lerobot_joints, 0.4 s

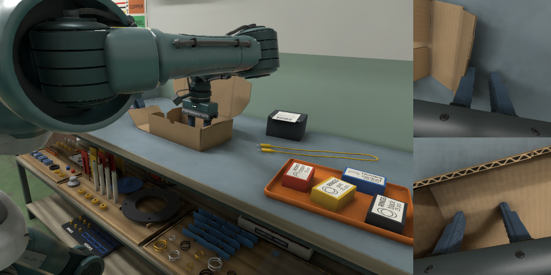R joints 94 17 -105 82 -85 77 -115, 495 -43 15, 0 0 -100, 1 100 0, 51. L joints 90 57 -102 81 123 -68 14, 510 272 33, 0 -52 -85, 0 85 -52, 22. Torso joints 320. Base. Camera -111 -560 307, 73 59 -34, 64 -77 4
{"right_j1.pos": 93.5, "right_j2.pos": 16.6, "right_j3.pos": -104.8, "right_j4.pos": 82.3, "right_j5.pos": -84.7, "right_j6.pos": 76.7, "right_j7.pos": -114.7, "right_grip.pos": 46, "left_j1.pos": 90.0, "left_j2.pos": 57.3, "left_j3.pos": -102.0, "left_j4.pos": 81.0, "left_j5.pos": 122.9, "left_j6.pos": -67.6, "left_j7.pos": 14.1, "left_grip.pos": 20, "t1.pos": 319.8, "forward.pos": 0.0, "left.pos": 0.0, "turn_left.pos": 0.0}

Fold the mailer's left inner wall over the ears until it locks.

{"right_j1.pos": 92.2, "right_j2.pos": 16.2, "right_j3.pos": -105.6, "right_j4.pos": 81.5, "right_j5.pos": -85.3, "right_j6.pos": 75.6, "right_j7.pos": -115.0, "right_grip.pos": 46, "left_j1.pos": 96.5, "left_j2.pos": 57.1, "left_j3.pos": -102.6, "left_j4.pos": 85.5, "left_j5.pos": 121.0, "left_j6.pos": -64.4, "left_j7.pos": 21.6, "left_grip.pos": 45, "t1.pos": 319.6, "forward.pos": 0.0, "left.pos": 0.1, "turn_left.pos": 0.0}
